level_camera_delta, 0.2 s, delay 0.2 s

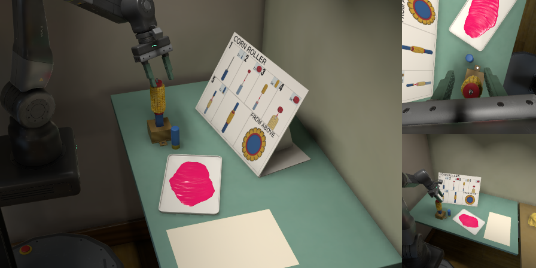R -122 895 1515, 28 91 -31, -81 5 -58, 52. Base. Camera 1125, 0 59 81, 100 0 0

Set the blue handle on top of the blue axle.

R534580467536517527500 B500500500
